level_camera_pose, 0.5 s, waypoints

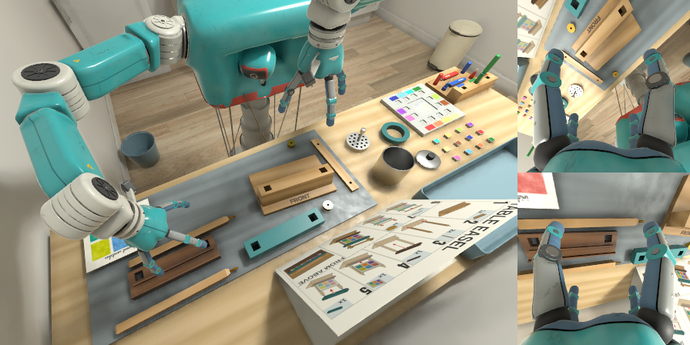R -195 500 172, 23 96 13, 94 -19 -30, 126, tips 0 -73 123, 72 0 123, 0 72 123, -72 0 123. L 109 351 424, 0 100 0, -93 0 -37, 126, tips 0 73 123, 73 0 123, 0 -73 123, -73 0 123. Base. Camera 646, -2 83 55, 100 2 0
R451625293523596513594481470126t500500500i500500500m500500500r500500500 L527588356500600500407500463126t500500500i500500500m500500500r500500500 B500500500

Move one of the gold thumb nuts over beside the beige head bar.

R461624285503600502595498469126
